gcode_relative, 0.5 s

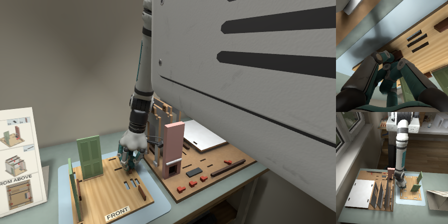R 574 129 40, -1 21 -98, -7 98 21, 4, tips 0 -6 144, -20 7 92, 6 10 147, -6 11 147, 14 4 119. Base. Camera 58 258 469, 82 -45 -36, -46 -89 5

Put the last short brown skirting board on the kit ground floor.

G91 G1 X0.0 Y0.4 Z-7.5 A0.0 B0.0 C0.0 S0.0
